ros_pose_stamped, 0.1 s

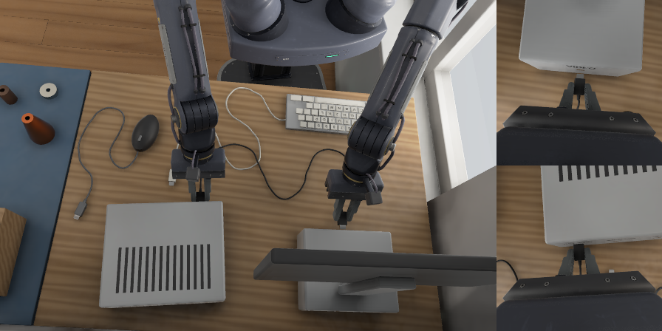R 563 -363 834, 46 -5 -89, -10 -99 0, 20. L 652 -43 833, 46 -8 -88, -17 -98 0, 20. Camera 821 -360 1691, -34 13 -93, 15 99 8
right_pose: {position: {x: 0.5626, y: -0.3635, z: 0.8344}, orientation: {x: 0.970, y: -0.049, z: 0.238, w: 0.012}}
right_gripper: {position: 0.0197}
left_pose: {position: {x: 0.6522, y: -0.0426, z: 0.8334}, orientation: {x: 0.967, y: -0.085, z: 0.239, w: 0.021}}
left_gripper: {position: 0.0197}

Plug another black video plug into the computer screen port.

right_pose: {position: {x: 0.5612, y: -0.3626, z: 0.8339}, orientation: {x: 0.969, y: -0.049, z: 0.241, w: 0.012}}
right_gripper: {position: 0.0001}
left_pose: {position: {x: 0.6630, y: -0.0433, z: 0.8332}, orientation: {x: 0.966, y: -0.087, z: 0.241, w: 0.024}}
left_gripper: {position: 0.0002}
